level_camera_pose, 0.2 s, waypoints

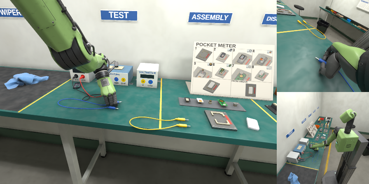R -102 370 614, 20 98 6, 29 0 -96, 0, tips 17 35 105, 20 56 106, 7 43 73, -10 40 65. Base. Camera 367, 1 44 90, 100 -3 0
R474592403520598506529500404000t500500500i500500500m500500500r500500500 B500500500

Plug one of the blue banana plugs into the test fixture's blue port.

Rt503520487i504481486m500500497r500500497
